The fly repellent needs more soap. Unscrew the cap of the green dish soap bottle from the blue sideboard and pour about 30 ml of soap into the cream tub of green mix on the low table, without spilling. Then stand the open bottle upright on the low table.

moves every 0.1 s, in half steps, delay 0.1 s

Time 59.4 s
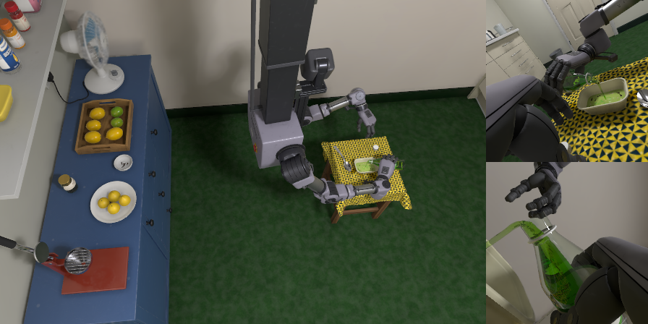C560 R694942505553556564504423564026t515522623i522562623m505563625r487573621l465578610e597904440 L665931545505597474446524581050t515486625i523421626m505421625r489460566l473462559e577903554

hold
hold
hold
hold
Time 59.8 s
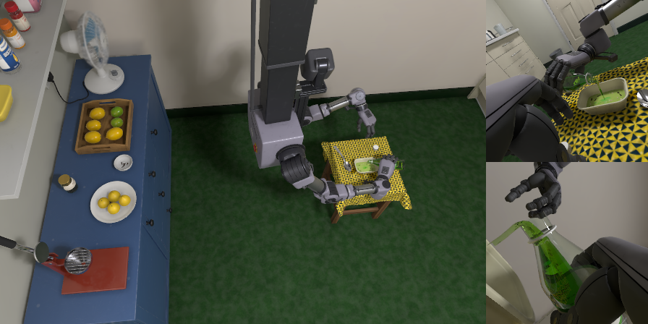C560 R694942505553556564504423564026t515522623i522562623m505563625r487573621l465578610e597904440 L665931545505597474446524581050t515486625i523421626m505421625r489460566l473462559e577903554

R502496500501500512500
R502492500504500526500
R500488500505500530500
R498486500505500528500
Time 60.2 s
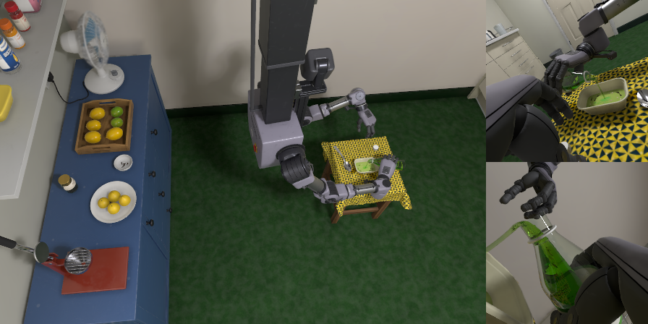C560 R694942505547559565511423562026t515522623i522562623m505563625r487573621l465578610e597904440 L665931544505597474446524581050t515486625i523421626m505421625r489460566l473462559e577903554

R498492500502500518500
R500496500
hold
hold
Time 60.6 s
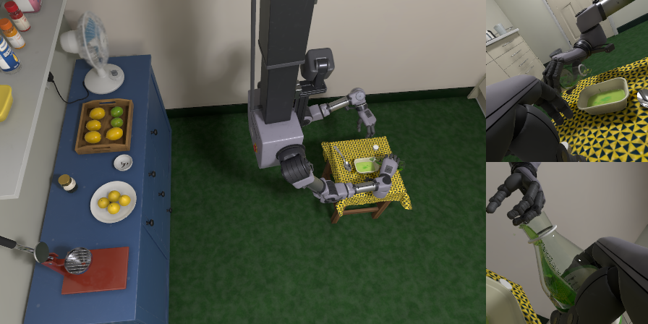C560 R693940505538564567522424561026t515522623i522562623m505563625r487573621l465578610e597904441 L665931545505597474446524581050t515486625i523421626m505421625r489460566l473462559e577903554

hold
hold
hold
hold
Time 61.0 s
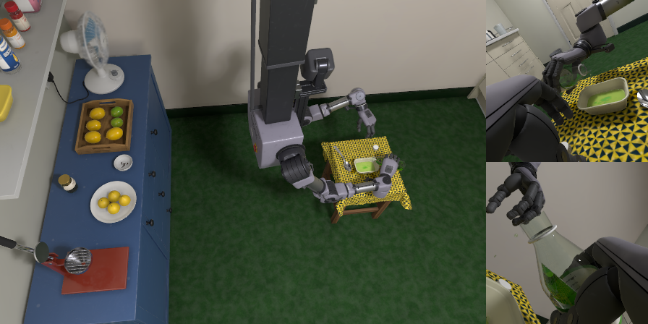C560 R693940505539564567522423561026t515522623i522562623m505563625r487573621l465578610e597904441 L665931545505597474446524581050t515486625i523421626m505421625r489460566l473462559e577903554

hold
hold
hold
hold
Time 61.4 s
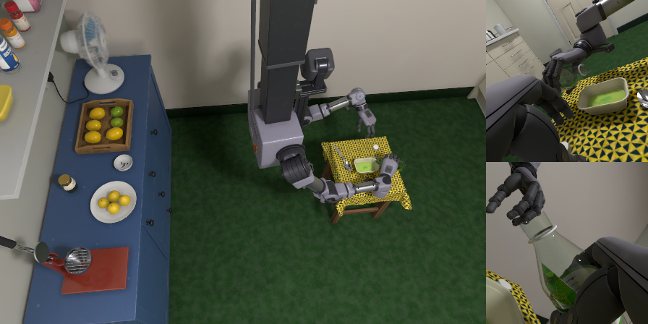C560 R693940505539564567522423561026t515522623i522562623m505563625r487573621l465578610e597904441 L665931545505597474446524581050t515486625i523421626m505421625r489460566l473462559e577903554

hold
hold
hold
hold
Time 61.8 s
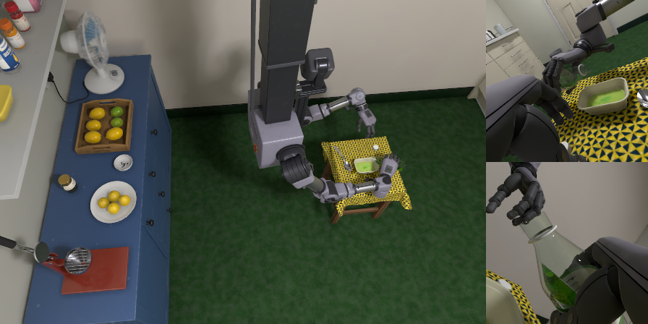C560 R693940505539564567522423561026t515522623i522562623m505563625r487573621l465578610e597904441 L665931545505597474446524581050t515486625i523421626m505421625r489460566l473462559e577903554

hold
hold
hold
hold
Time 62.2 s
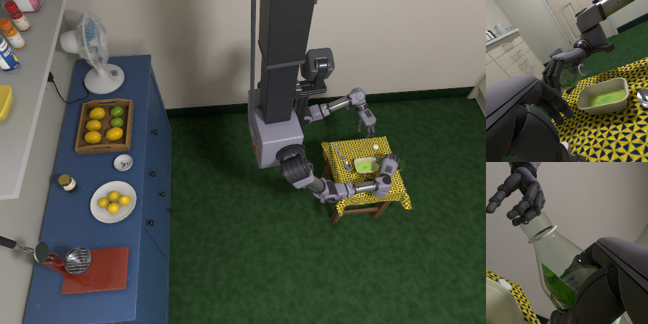C560 R693940505539564567522423561026t515522623i522562623m505563625r487573621l465578610e597904441 L665931545505597474446524581050t515486625i523421626m505421625r489460566l473462559e577903554

hold
hold
hold
hold
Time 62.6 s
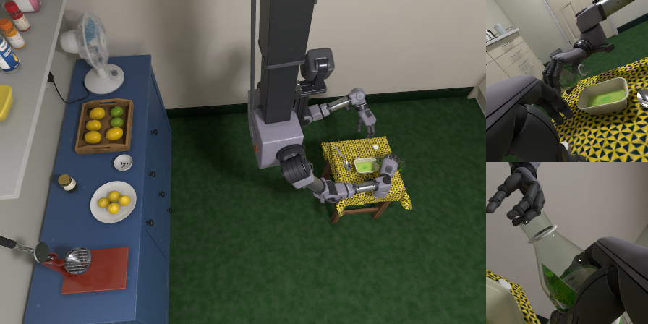C560 R693940505539564567522423561026t515522623i522562623m505563625r487573621l465578610e597904441 L665931545505597474446524581050t514486625i523421626m505421625r489460566l473462559e577903554

hold
hold
hold
hold
